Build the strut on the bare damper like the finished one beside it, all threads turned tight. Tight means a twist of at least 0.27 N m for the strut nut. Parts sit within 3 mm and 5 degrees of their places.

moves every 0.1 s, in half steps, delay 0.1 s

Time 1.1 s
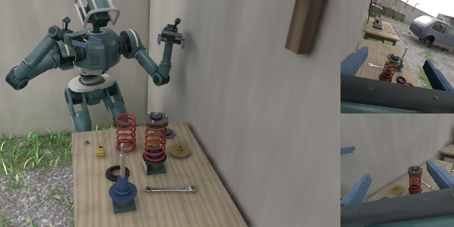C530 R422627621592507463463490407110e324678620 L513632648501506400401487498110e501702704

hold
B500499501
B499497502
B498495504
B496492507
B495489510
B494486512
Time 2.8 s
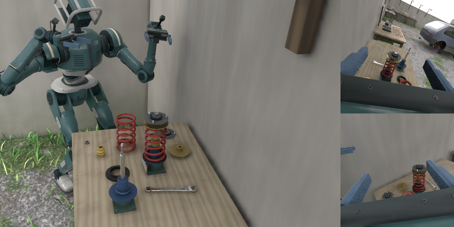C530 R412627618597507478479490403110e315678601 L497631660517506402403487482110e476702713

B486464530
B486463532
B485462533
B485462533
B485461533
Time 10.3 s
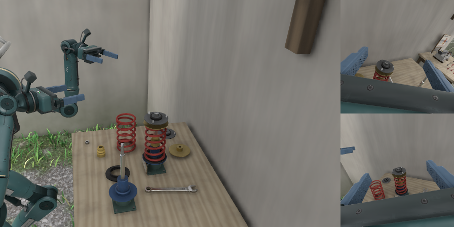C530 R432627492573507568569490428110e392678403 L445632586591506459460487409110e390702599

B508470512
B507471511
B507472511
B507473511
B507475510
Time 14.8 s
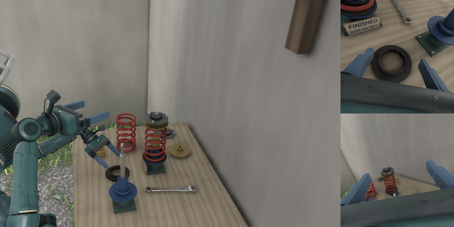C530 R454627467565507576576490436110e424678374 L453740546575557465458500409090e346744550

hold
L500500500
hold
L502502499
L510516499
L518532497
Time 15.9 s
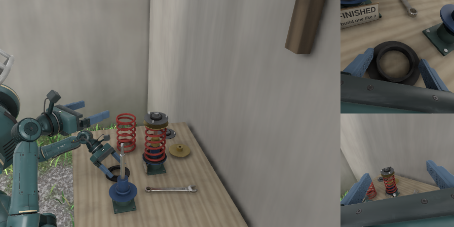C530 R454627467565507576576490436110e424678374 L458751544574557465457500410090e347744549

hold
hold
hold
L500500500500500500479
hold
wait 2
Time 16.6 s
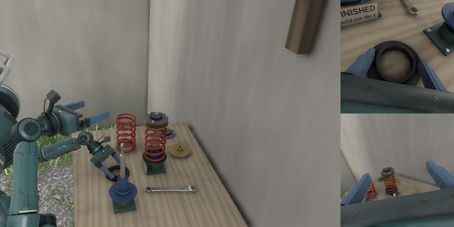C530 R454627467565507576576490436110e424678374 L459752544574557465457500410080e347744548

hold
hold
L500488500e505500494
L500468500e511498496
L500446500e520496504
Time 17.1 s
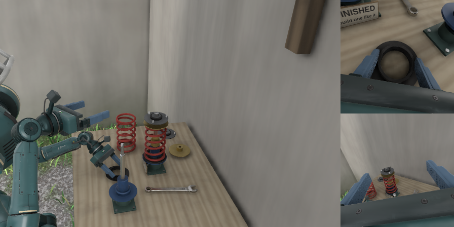C530 R454627467565507576576490436110e424678374 L459752544574557465457500410069e348744548

L502434499e526494509
L501420497e537492512
L502406493500502500500e549486516
L503398491500504500500e560480519
L503396491500504500500e567474519
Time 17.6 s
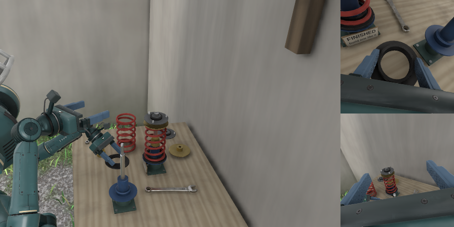C530 R454627467565507576576490436110e424678374 L459732543574557465457500410069e356742550

L501396489500504500500e570470516
L503394489500504500500e571460534
L503394491500504500500e566446565
L503394491500504500500e566436572
L503396491500504500500e562426567
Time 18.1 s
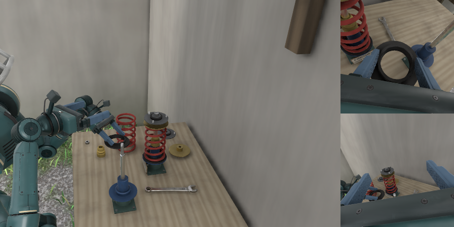C530 R454627467565507576576490436110e424678374 L459705540573557462454500411069e375731560

L503394491500504500500e558416566
L503394489500506500500e554410559
L502396487500506500500e548402554
L505398482500506500500e544402541
L508404472497506499500e538406528
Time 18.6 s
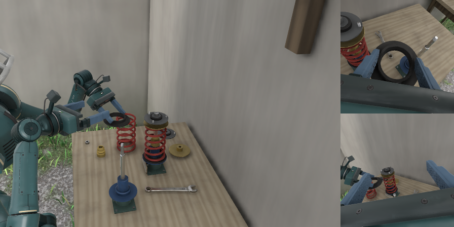C530 R454627467565507576576490436110e424678374 L460673537571558459450500414069e391707577

L512448459499506498500e528442504
L515522447500504500500
L520560431500504500500
L522556416499504498500
L524540407499504498500
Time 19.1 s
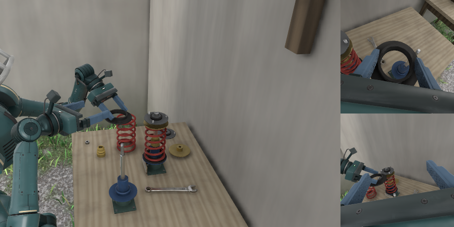C530 R454627467565507576576490436110e424678374 L464667524568558456446500416069e397698577

L525528406500504500500
L522516422500504500500e523502451
L514508443e517502459
L508504466
L504500486
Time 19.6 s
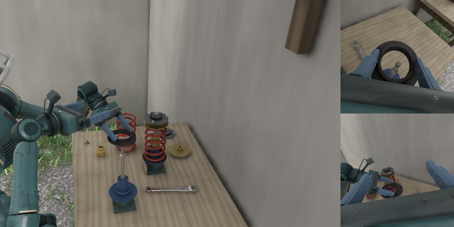C530 R454627467565507576576490436110e424678374 L470674502567558453443500418069e403700564

hold
hold
L498500501500502500500
hold
L500510500498500501500
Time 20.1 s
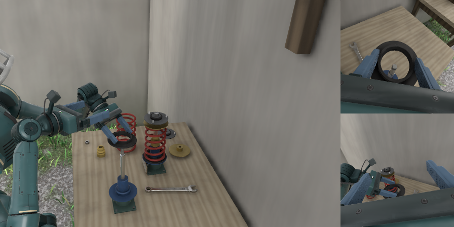C530 R454627467565507576576490436110e424678374 L471674500567558453443500418069e403700563

L500530500
L500554500496500499500
L499572498494500500500
L499584498
L499590498498500501500
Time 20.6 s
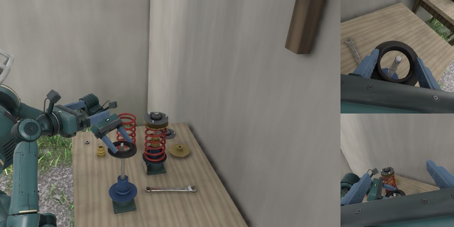C530 R454627467565507576576490436110e424678374 L471688499567556451443497418071e398708565

L498590501e453554502
L498590501
L499590498
L499590498
L498588501
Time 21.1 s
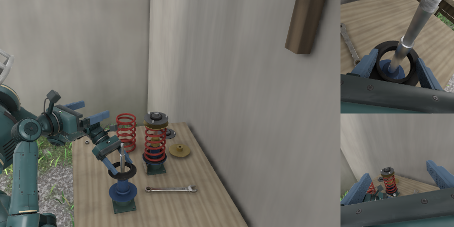C530 R454627467565507576576490436110e424678374 L471713499567556451443497418074e386722566

L498582501
L500566500
L500546500
L500526500
L500510500
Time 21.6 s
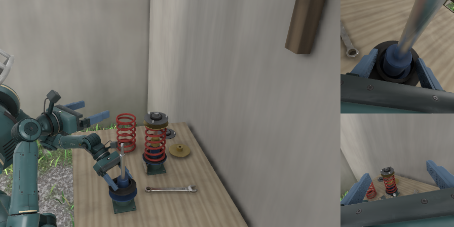C530 R454627467565507576576490436110e424678374 L471730499567556451443497418075e377728566

hold
hold
L501502502502500499500
L503506501506500498500
L503516501
L500524500
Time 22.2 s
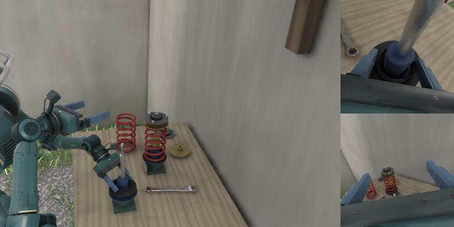C530 R454627467565507576576490436110e424678374 L471732500567557452443499418075e376729566

L498526501
L498522501
L500512500
hold
hold
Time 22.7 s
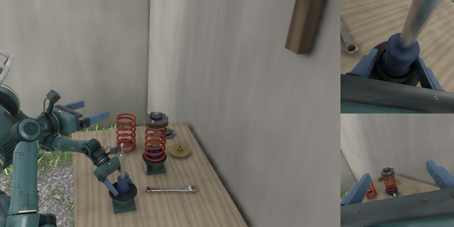C530 R454627467565507576576490436110e424678374 L471737500568556453443500418075e374730565

L500504500499500503516
L500502500
hold
L498500501
L488488508
L478472517
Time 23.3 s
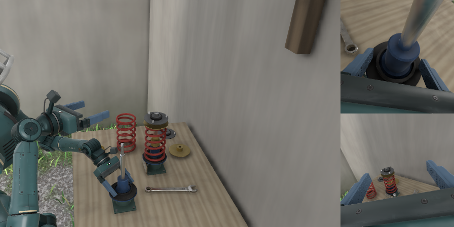C530 R454627467565507576576490436110e424678374 L471737500567557452443499418091e374730565

L468456525
L461450531
L458454540
L458462548
L457474564
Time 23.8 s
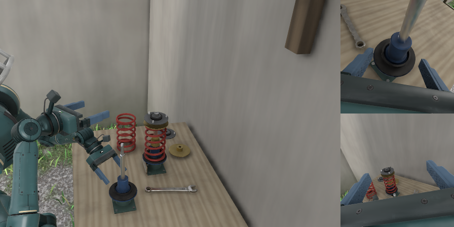C530 R454627467565507576576490436110e424678374 L463727506567557452443499418091e370728574

L457486576
L458498586
L461506590e424478559
L461508592
L461510592
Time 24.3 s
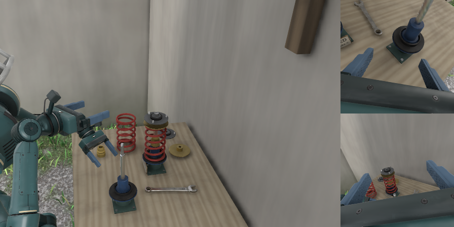C530 R454627467565507576576490436110e424678374 L449723529567557452443499418091e354723590

L462510593
L461510592
L461510592
L462510593
L462510593e434442523
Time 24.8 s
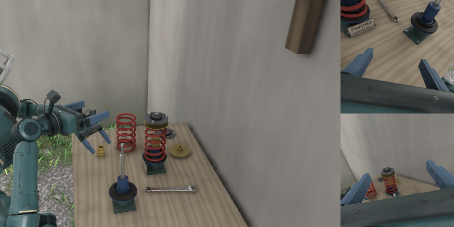C530 R454627467565507576576490436110e424678374 L438725554567557452442499418091e331709604

L463512591e441452512
L465518584e449468503
L471526574e463488497
L484530549503500501500e481506493
L496530522e496514493
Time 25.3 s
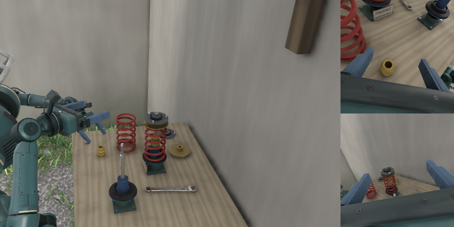C530 R454627467565507576576490436110e424678374 L429729576567557452442500418091e316698607

L502520506
hold
L500500500
hold
L502504499500500500467
L506520494
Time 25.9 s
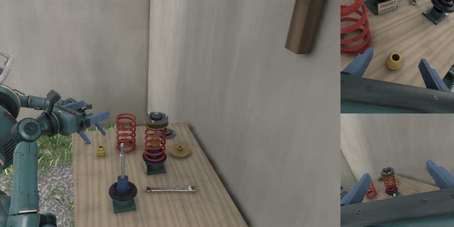C530 R454627467565507576576490436110e424678374 L428734581567558453442500418091e316700606

L513538488
L517548486
L519552486
L517552486
L514546490
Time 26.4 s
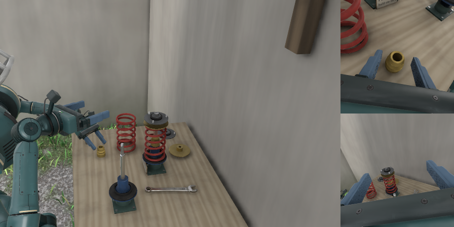C530 R454627467565507576576490436110e424678374 L431744578567557453442500418058e320707603

L510536493
L508526493
hold
hold
L500500500
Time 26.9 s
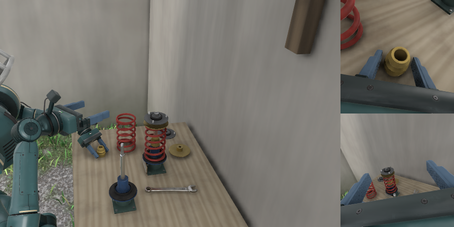C530 R454627467565507576576490436110e424678374 L434753576567557453442500418058e323713600

hold
L500500500500500500495
hold
L500500500500500500495
hold
L500500500500500500495
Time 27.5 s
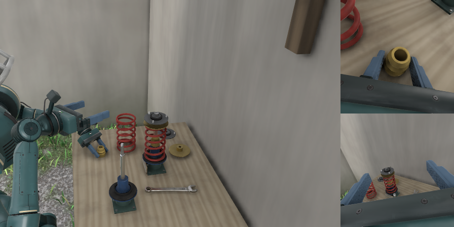C530 R454627467565507576576490436110e424678374 L434753576567557453442500418049e323713600

hold
L500500500500500500495
hold
L500496500500500500495
L500478500500500500504
